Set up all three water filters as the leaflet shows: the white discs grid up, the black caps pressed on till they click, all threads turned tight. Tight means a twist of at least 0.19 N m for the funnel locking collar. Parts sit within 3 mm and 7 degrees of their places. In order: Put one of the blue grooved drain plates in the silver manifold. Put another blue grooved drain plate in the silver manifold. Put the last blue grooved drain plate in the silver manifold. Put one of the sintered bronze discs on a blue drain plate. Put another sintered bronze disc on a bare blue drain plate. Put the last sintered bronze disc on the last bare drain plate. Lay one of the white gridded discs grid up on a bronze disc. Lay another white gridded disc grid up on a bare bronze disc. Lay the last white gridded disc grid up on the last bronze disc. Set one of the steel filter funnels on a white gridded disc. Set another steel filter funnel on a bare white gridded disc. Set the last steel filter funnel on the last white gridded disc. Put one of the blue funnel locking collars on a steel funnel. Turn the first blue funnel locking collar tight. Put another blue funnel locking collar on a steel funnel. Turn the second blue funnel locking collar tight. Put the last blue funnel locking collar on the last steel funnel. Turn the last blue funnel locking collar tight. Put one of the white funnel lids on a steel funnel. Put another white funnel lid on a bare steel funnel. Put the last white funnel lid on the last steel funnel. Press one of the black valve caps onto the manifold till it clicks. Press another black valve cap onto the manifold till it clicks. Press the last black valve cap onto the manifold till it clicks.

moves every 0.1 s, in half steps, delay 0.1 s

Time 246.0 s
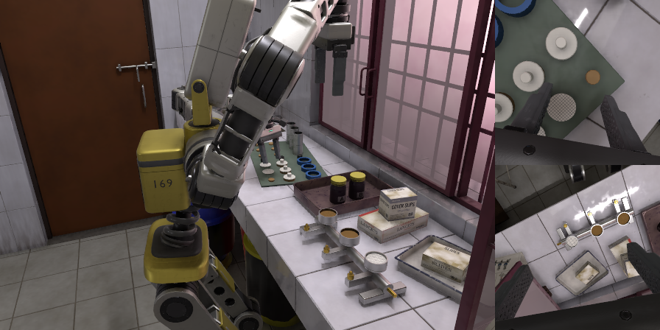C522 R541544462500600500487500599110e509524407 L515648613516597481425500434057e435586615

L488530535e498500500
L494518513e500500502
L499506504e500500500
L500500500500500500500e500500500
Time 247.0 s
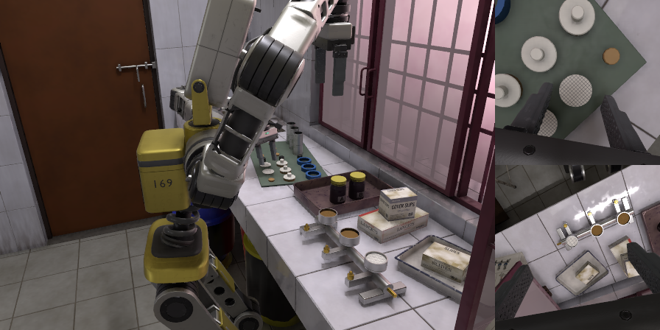C522 R541544462500600500487500599110e509524407 L513653617516597481425500434057e435586615

L498540502
L498536502
L500524502
L500512500
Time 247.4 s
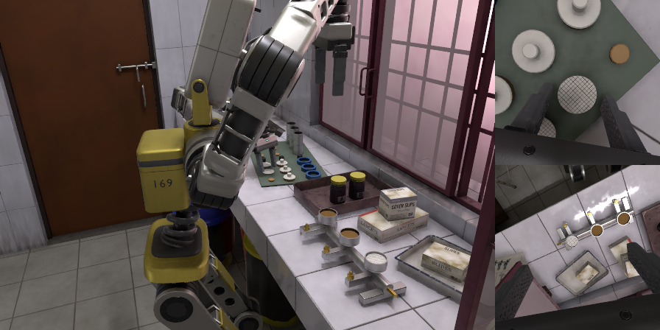C522 R541544462500600500487500599110e509524407 L513661618516597481425500434057e437585616

hold
hold
L500500500500500500483
hold
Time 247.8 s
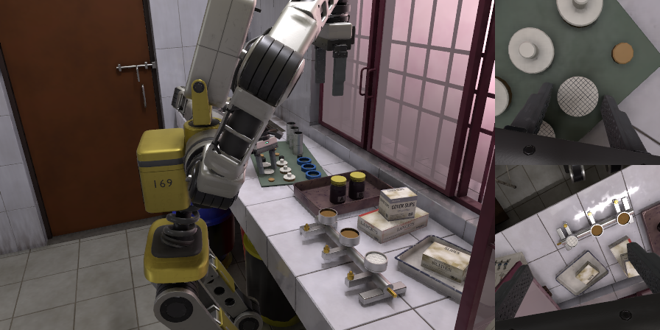C522 R541544462500600500487500599110e509524407 L513662618516597482425500434056e437585616

hold
hold
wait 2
L500480500
L500456500
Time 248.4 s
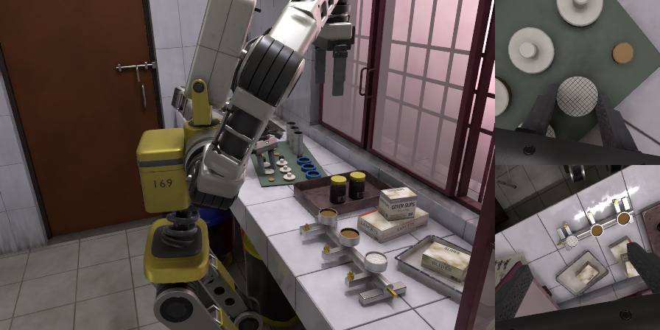C522 R541544462500600500487500599110e509524407 L513660618516597481425500434045e437585616

L501428494e485504495
L505410485e487508494
L514406465e498506500
L519414441e511502506
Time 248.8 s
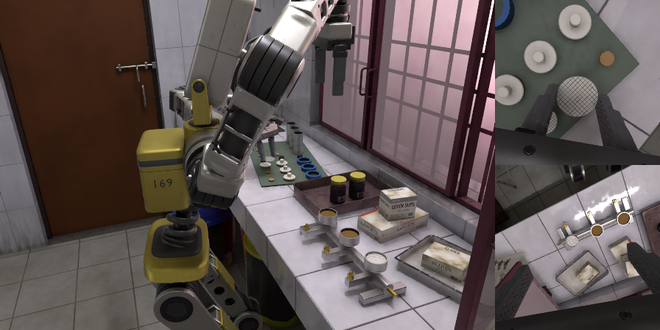C522 R541544462500600500487500599110e509524407 L515643614517597482425500434045e434586615

L527438418e527500511
L534462402e540500517
L537484393
L539496393
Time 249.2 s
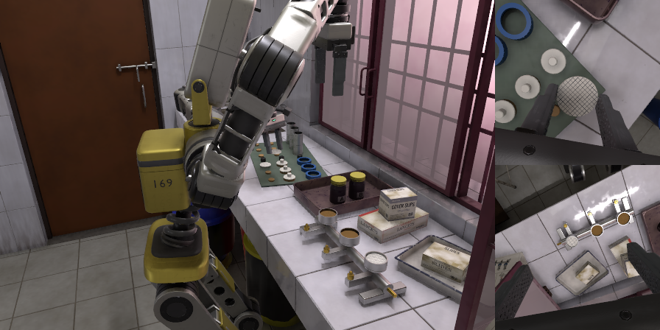C522 R541544462500600500487500599110e509524407 L521633595516597482425500434045e442586618

L539500393
L538500391
L537500391
L537500391
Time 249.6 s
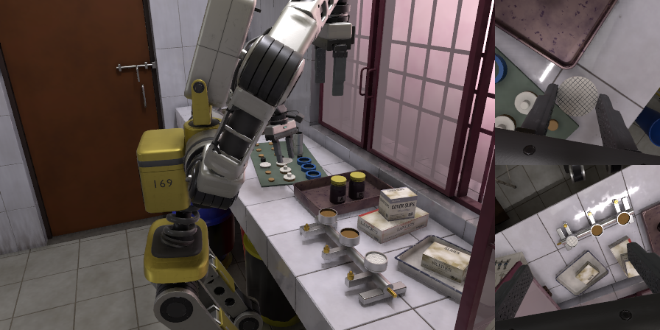C522 R541544462500600500487500599110e509524407 L530633572516597482425500434045e461585622

L538500391e621494494
L538500391e625490481
L537500393e628492468
L537500393e626492456
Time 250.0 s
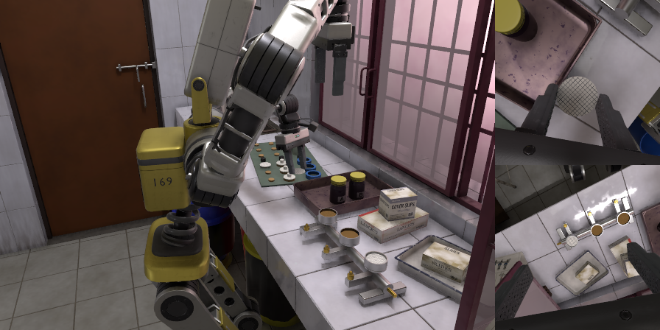C522 R541545461500600500487500599110e509523406 L538634549516597482425500434045e488584618

L537500393
L538498391
L538498391
L537500391
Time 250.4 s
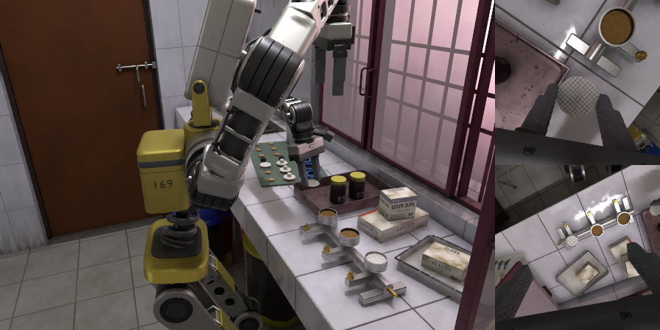C522 R541544462500600500487500599110e509524407 L546633526516597482425500434045e514582604

L537500391
L537500393
L539500393
L539502393
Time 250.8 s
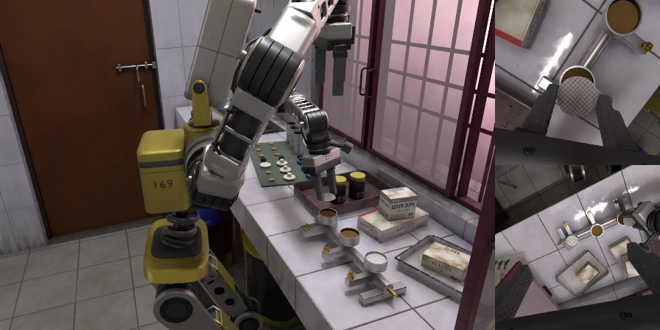C522 R541544462500600500487500599110e509524407 L554633503516597482425500434045e530582583

L535508396
L533516406e532500409
L526524432
L517526462
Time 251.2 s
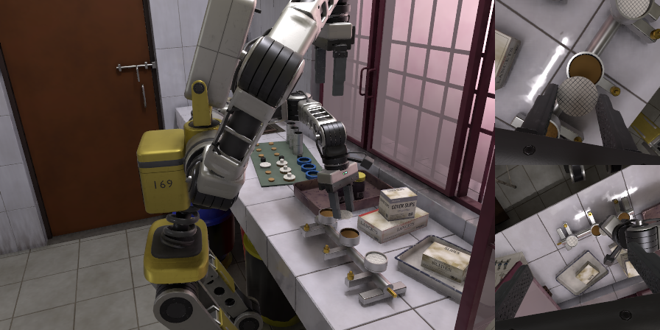C522 R541544461500600500487500599110e509524407 L561636483516597482425500434045e538583564

L507520484
hold
hold
L500500502
L500502500
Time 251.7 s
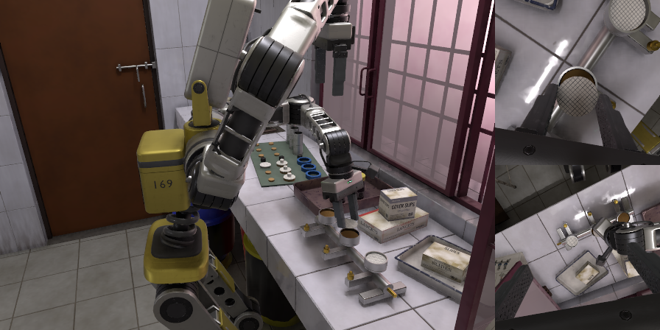C522 R541544462500600500487500599110e509524407 L561639481516597482425500434045e538584562

L503510495
L507520493
L507526493
L504524497
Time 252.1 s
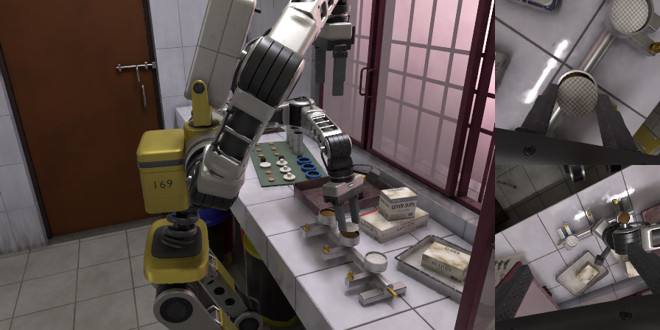C522 R541544461500600500487500599110e509524407 L562643480516597482425500434045e539586560

L500514500
L500504500500500500512
L500500500
hold
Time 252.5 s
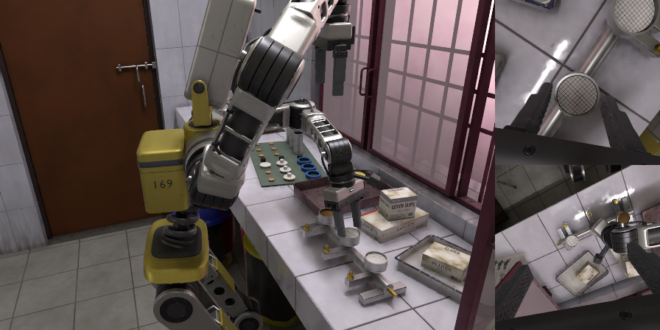C522 R541544462500600500487500599110e509524407 L563644480516597482425500434057e539587560

hold
L497484507
L495472517
L487476547
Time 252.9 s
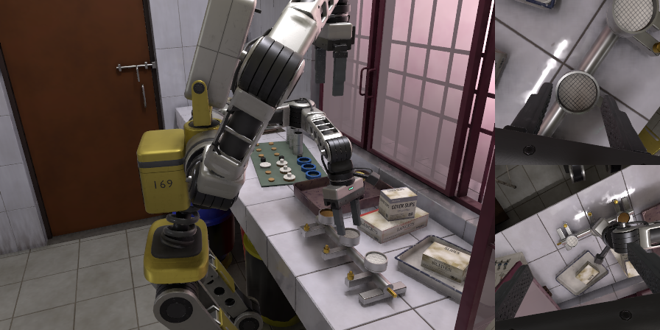C522 R541544461500600500487500599110e509524407 L562641482516597482425500434057e538585562

L476492578
L469502595
L466504600
L466506602
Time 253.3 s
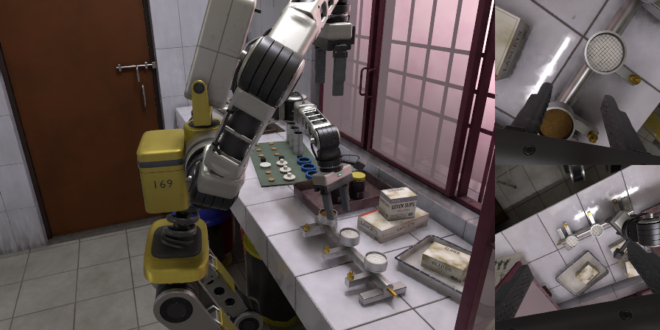C522 R541544462500600500487500599110e509524407 L556641500517597481425500434057e532585581

L467506604
L467506604
L467506604
L467506604e412496584
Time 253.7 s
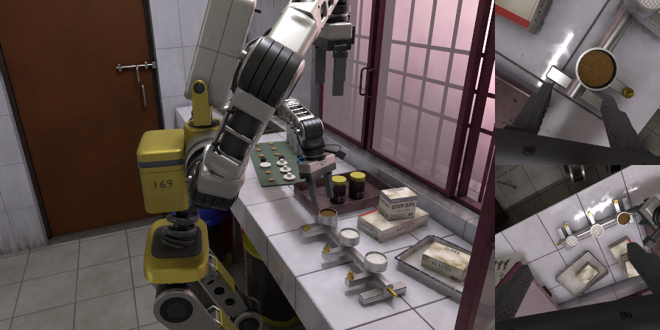C522 R541544462500600500487500599110e509524407 L549642522517597481425500434057e517586601

L465506604
L466504602
L466506602
L466504602
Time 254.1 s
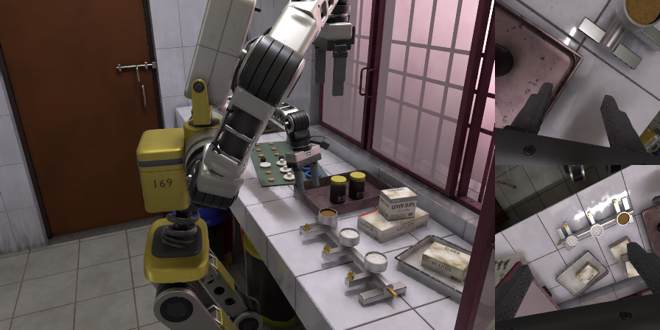C522 R541544462500600500487500599110e509524407 L541643544516597481425500434057e495586616

L467504604
L466504602
L466506602
L467506604
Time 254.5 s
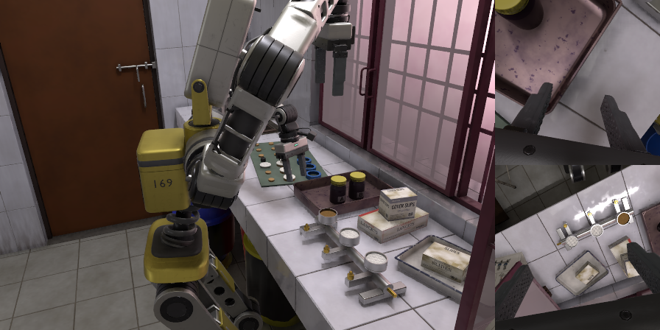C522 R541544462500600500487500599110e509524407 L534644566516597481425500434057e469586622

L467504604
L468504602
L468504602
L466504602e430500487
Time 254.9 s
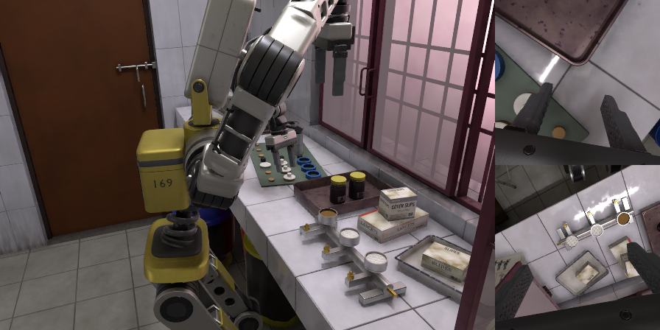C522 R541544462500600500487500599110e509524407 L527644588516597481425500434057e449585620

L466504602e442502486
L466504602e453502488
L467506604e463500489
L467506604e474502491
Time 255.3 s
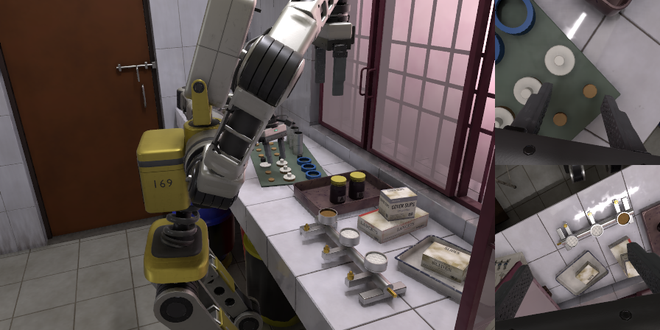C522 R541544462500600500487500599110e509524407 L518645612516597481425500434057e439586617

L466508602e483500495
L469512597e491500498
L472520587e500500502
L479526561e505502503
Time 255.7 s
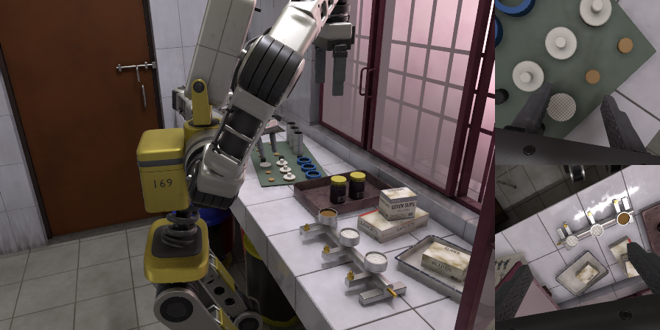C522 R541544462500600500487500599110e509524407 L513648630516597481425500434057e436586616

L488528535e505500503
L497518515e505500503
L499508504e502500502
Le500500502
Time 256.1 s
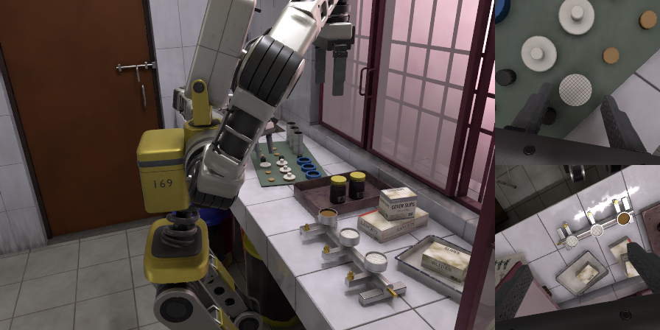C522 R541544462500600500487500599110e509524407 L511652635516597481425500434057e437586616

hold
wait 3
L500498498
hold
hold
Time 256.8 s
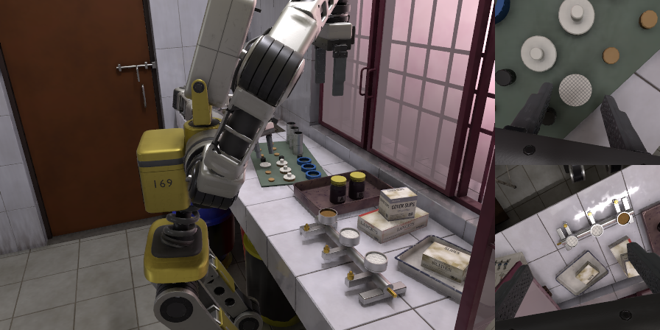C522 R541544462500600500487500599110e509524407 L511652635516597482425500434057e437586616

hold
L500512500
L500524502
L500534502
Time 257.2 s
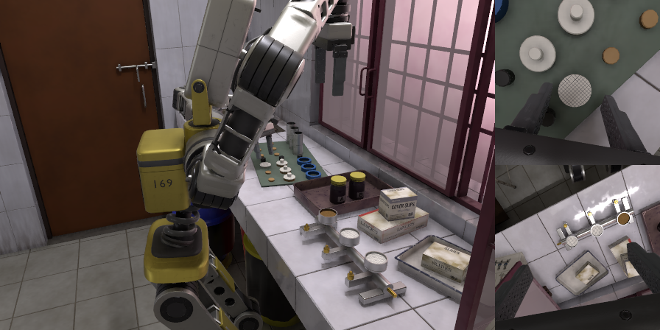C522 R541544461500600500487500599110e509524407 L511654635516597482425500434057e438586616

L498540502
L498536502
L498526502
hold
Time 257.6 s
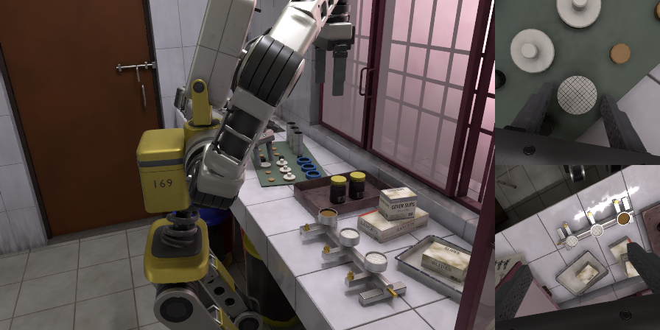C522 R541544462500600500487500599110e509524407 L511661635516597481425500434057e439586617

L500504500
hold
L500500500500500500483
hold
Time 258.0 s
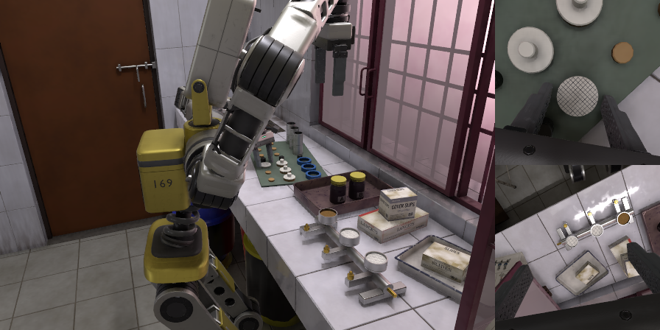C522 R541544462500600500487500599110e509524407 L511662635516597482425500434046e440586617

hold
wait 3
L500482500
L500462498
L501436496e485502497
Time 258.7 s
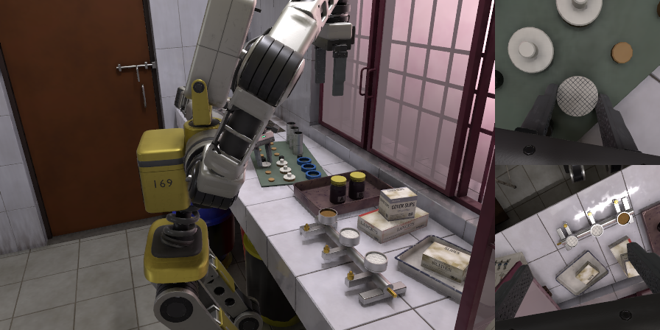C522 R541544462500600500487500599110e509524407 L511659635516597482425500434045e438585617

L504416489e484506493
L509408472e485506495
L515414452
L522434431
